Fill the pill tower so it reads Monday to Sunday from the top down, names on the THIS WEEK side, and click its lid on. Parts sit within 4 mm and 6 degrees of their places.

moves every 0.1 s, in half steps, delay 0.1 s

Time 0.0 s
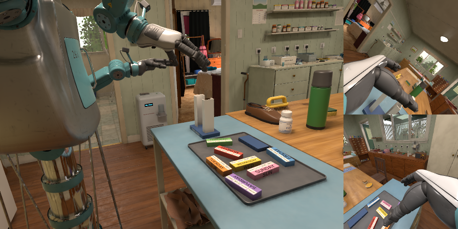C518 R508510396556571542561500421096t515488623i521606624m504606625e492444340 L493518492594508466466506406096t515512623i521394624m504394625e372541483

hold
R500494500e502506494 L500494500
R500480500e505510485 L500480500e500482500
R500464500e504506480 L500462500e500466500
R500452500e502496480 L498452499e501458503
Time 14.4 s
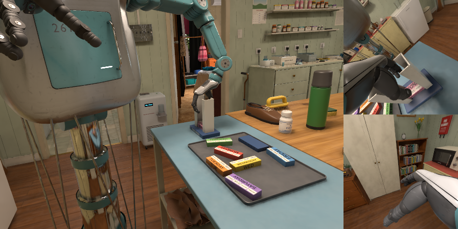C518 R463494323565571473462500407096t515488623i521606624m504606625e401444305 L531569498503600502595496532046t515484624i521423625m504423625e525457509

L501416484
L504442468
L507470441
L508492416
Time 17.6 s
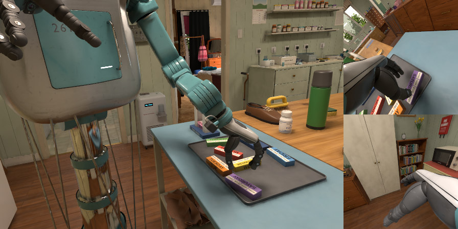C518 R463494323565571473462500407096t515488623i521606624m504606625e401444305 L542581384497600499401497490046t515484624i521423625m504423625e500523453

L498522499500448500500
L500520500501460498500
L499514502501476498500
L500508500500490500500
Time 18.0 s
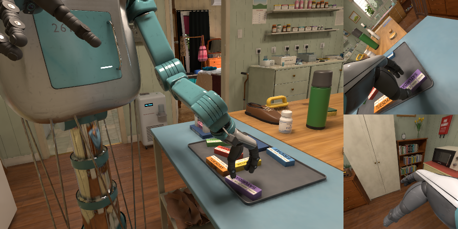C518 R463494323565571473462500407096t515488623i521606624m504606625e401444305 L542586384498600499413497451046t515484624i521423625m504423625e495522440

L500504500500496500500
hold
hold
L503504497
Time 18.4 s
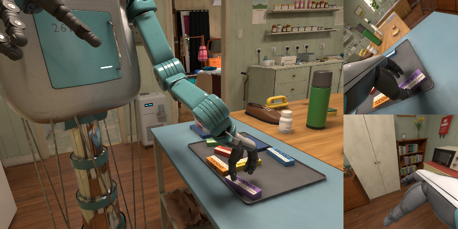C518 R463494323565571473462500407096t515488623i521606624m504606625e401444305 L542587384498600499415498447046t515484624i521423625m504423625e495522438

L504506495
L504506493
L504508493
L504514495
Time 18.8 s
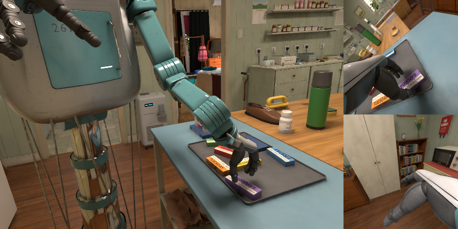C518 R463494323565571473462500407096t515488623i521606624m504606625e401444305 L542588383498600499415498447046t515484624i521423625m504423625e495521436

L501520498
L500526500
L500526500t500496500i500503500m500502500
L500520500t500491500i500509500m500508500
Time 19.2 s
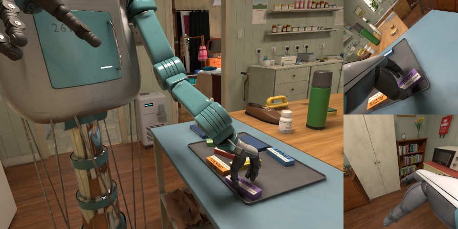C518 R463494323565571473462500407096t515488623i521606624m504606625e401444305 L543592382498600499415498447046t515484624i521423625m504423625e495521434

L500512500t500488500i500512500m500511500
Lt500499500i500501500m501500500
Lt501495499i500502499m500499500
Lt501488497i500506498m500501499
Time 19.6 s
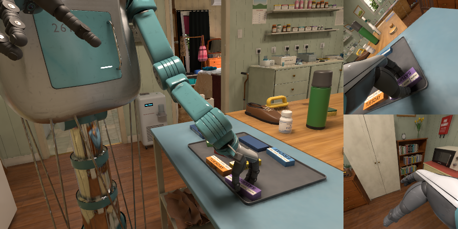C518 R463494323565571473462500407096t515488623i521606624m504606625e401444305 L543595382498600499415498447035t515478625i521429626m504428625e495520432

Lt501485496i500509497m500504498
Li500509498
L500488500t501486497i499511498m500505499
L501474503e509504518
L508454513
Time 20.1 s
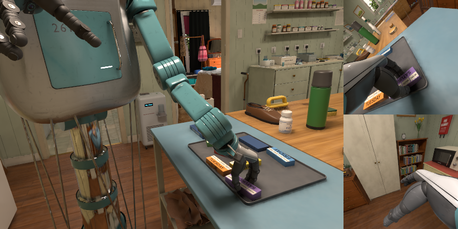C518 R463494323565571473462500407096t515488623i521606624m504606625e401444305 L543594382498600499415498447032t515475624i521430625m504428625e495520433

L521440526
L539434548
L553438570
L560444587
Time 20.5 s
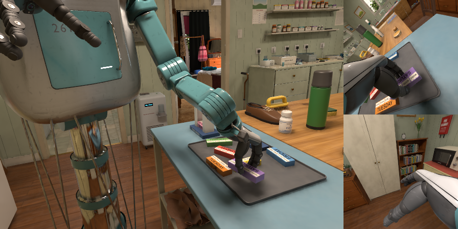C518 R463494323565571474462500407096t515488623i521606624m504606625e401444305 L547583388498600499415498447031t515476624i521430625m504429625e498522442

L561448598500502500500e535490591
L555452602502512501500e534484604
L549452602502524501500e528476614
L539452601500538500500e522462631
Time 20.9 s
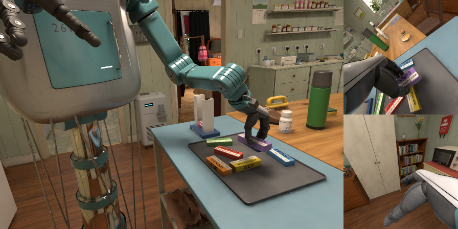C518 R463494323565571474462500407096t515488623i521606624m504606625e401444305 L560571408498600499413498450031t515476624i521430625m504429625e506520462

L530452600500552500500
L518454599500562500500
L511454594500564500500
L503456587499562502500
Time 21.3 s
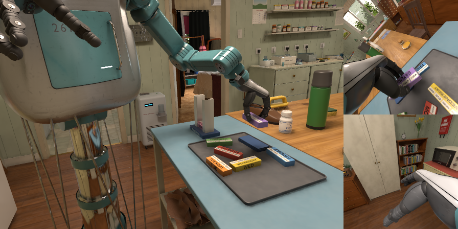C518 R463494323565571474462500407096t515488623i521606624m504606625e401444305 L566561430498600500401498485031t515476624i521430625m504429625e509508493

L495460580499560502500e483396604
L488468574500556500500e467416582
L485476573502554501500e459426569
L482482568502552501500e454446552
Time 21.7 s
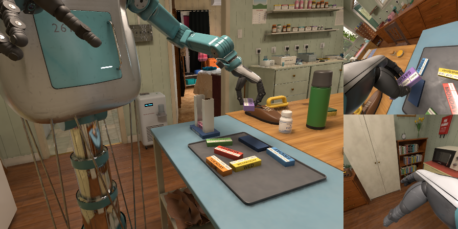C518 R463494323565571474462500407096t515488623i521606624m504606625e401444305 L565552448497600500404497530031t515476624i521430625m504429625e506486516

L480490569500548500500e447464541
L474496567500548500500e449472534
L470498566502548501500e453476527
L463500568502550501500e451488522
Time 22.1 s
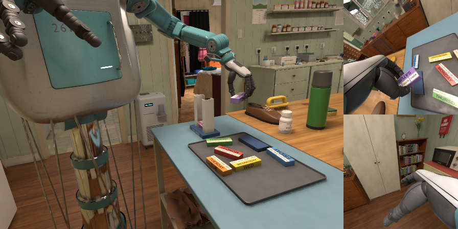C518 R463494323565571474462500407096t515488623i521606624m504606625e401444305 L561549462498600501422497563031t515476624i521430625m504429625e496477526

L458502570500552500500e440508516
L447500573500558500500e430534507
L435498576500564500500e427550497
L424500578500568500500e432556488
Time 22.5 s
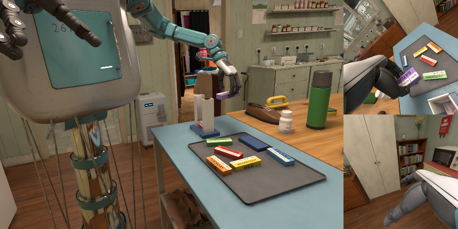C518 R463494323565571473462500407096t515488623i521606624m504606625e401444305 L552549478499600503452497587031t515476624i521430625m504429625e483478529

L420502577500572500500e443556481
L429502563501572503500e471546480
L443502547501572503500e496538480
L464502528501572503500e523522487
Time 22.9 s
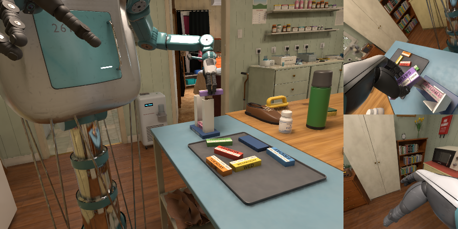C518 R463494323565571474462500407096t515488623i521606624m504606625e401444305 L536549494501600502500498600031t515476624i521430625m504429625e471489526

L483502513502572501500e545500498
L496500505504572501500e556484503
L500500500504572501500
L500500500502572501500
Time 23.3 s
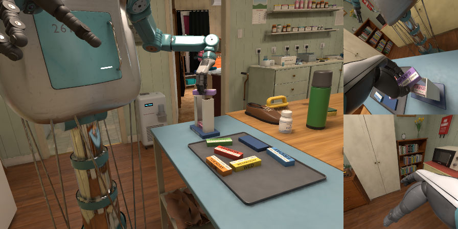C518 R463494323565571473462500407096t515488623i521606624m504606625e401444305 L531549498502600502551497586031t515476624i521430625m504429625e478491525

L500500500500570500500
L500498500499562502500
L500500500502552501500
L500500500502538501500
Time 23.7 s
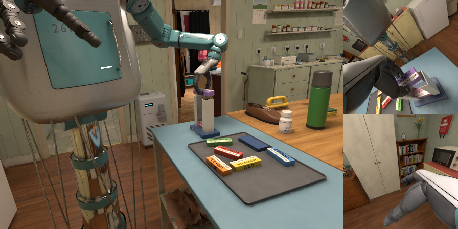C518 R463494323565571473462500407096t515488623i521606624m504606625e401444305 L531549497502600501587498550031t515476624i521430625m504429625e488486525

L500500500500522500500
L500500500500510500500
hold
hold
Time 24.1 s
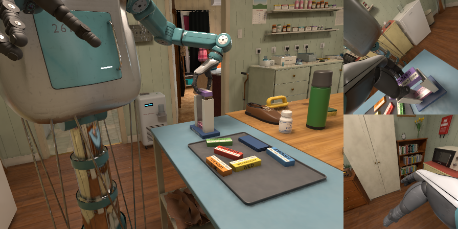C518 R463494323565571473462500407096t515488623i521606624m504606625e401444305 L531549498502600501595497532031t515476624i521430625m504429625e491484525

L499508502502498501500
L499518504502496501500
L499526502
L500534500
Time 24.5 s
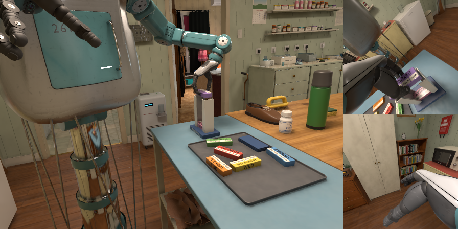C518 R463494323565571473462500407096t515488623i521606624m504606625e401444305 L531551498502600502595497532031t515476624i521430625m504429625e491485524

L500552500
L500570500
L500582500
L500588500
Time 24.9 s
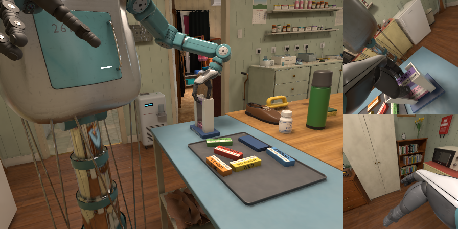C518 R463494323565571473462500407096t515488623i521606624m504606625e401444305 L531562498502600502594498533031t515476624i521430625m504429625e493489522

L500582500
L500570500
L500552500
L500536500t501489498i500508498m500503499
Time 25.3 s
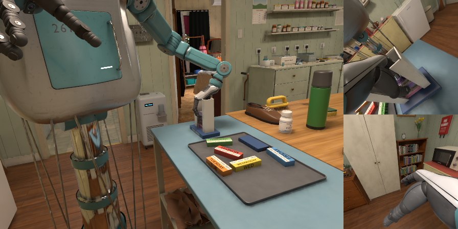C518 R463494323565571473462500407096t515488623i521606624m504606625e401444305 L531580498502600502594498533031t515476624i521430625m504429625e496496515

L500522500t500496500i500503500m500501500
L500512500t500501500i500499500m500499500
L500506500t500501500i500499500
L500502500502500501500t500502500i500498500m500498500
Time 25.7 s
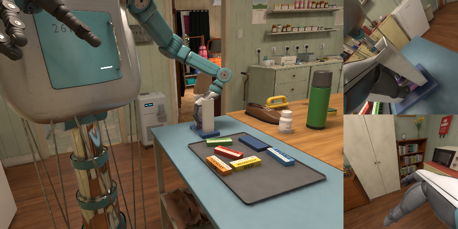C518 R463494323565571473462500407096t515488623i521606624m504606625e401444305 L531586498502600502594498533033t515477625i521429626m504428625e497499513

Lt500502500i500498500m500497500
Lt500504500i500496500m500496500
Li500496500m500498500
Lm500499500
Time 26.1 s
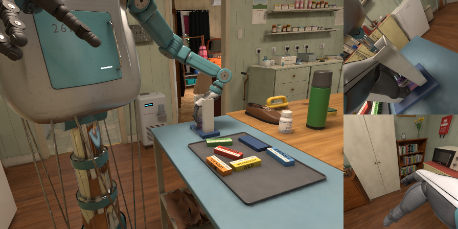C518 R463494323565571473462500407096t515488623i521606624m504606625e401444305 L531586498502600503594498533039t515480624i521426626m504425625e497499512

L500498500
L500488500
L500472500
L500446500
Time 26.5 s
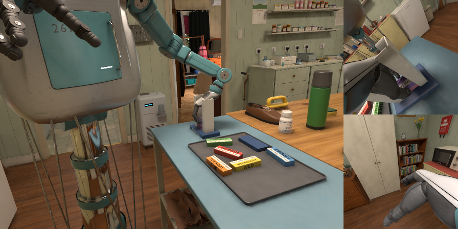C518 R463494323565571473462500407096t515488623i521606624m504606625e401444305 L531585498502600503594497533043t514482624i521424626m504424625e497499513

L500420500
L500398500
L500386500
L501394496500496500500
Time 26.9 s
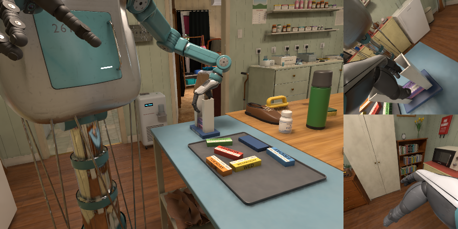C518 R463494323565571473462500407096t515488623i521606624m504606625e401444305 L531569498502600503594497533043t514482624i521424626m504424625e494491520

L504414493499492502500
L514446482497478501500
L526472466497462501500
L536488453499448502500e514512488
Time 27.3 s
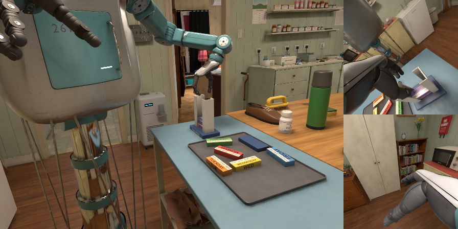C518 R463494323565571473462500407096t515488623i521606624m504606625e401444305 L532550496502600503592497540043t514482624i521424626m504424625e492485524

L544496443499436502500e513518485
L546502437498430499500e506526483
L546504437498428499500e499530483
L546510437498428499500e497530484
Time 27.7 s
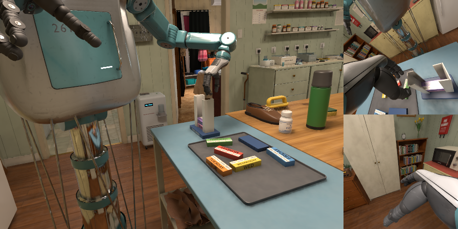C518 R463494323565572473462500407096t515488623i521606624m504606625e401444305 L541549484500600502565498576043t514482624i521424626m504424625e494489521

L548518436498428499500
L548526436498428499500
L546534437498428499500
L546540437499430497500
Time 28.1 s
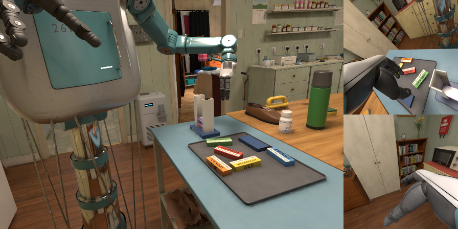C518 R463494323565571473462500407096t515488623i521606624m504606625e401444305 L551552471498600501517499599043t514482624i521424626m504424625e494496517

L546542435499430497500
L546544435499428497500
L546544437499428496500
L546542437499428496500e488558441
